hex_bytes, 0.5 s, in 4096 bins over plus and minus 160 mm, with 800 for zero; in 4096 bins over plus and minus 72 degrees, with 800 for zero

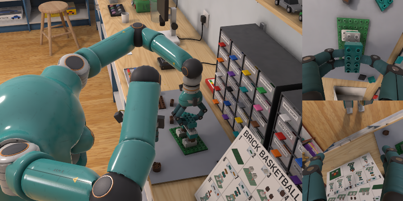R -16 678 729, 0 100 1, 18 -1 98, 126, tips 0 -75 146, 12 74 147, -12 74 147. L 140 860 1103, 1 100 0, 94 -1 33, 26, tips 0 22 129, 12 -21 130, -12 -21 130. Base. Camera 955, 0 57 82, 100 1 0

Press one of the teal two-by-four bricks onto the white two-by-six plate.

8008008008008008000008008008008008008008008008008067F68647F8801800EA1800800800800800800800800800800800800
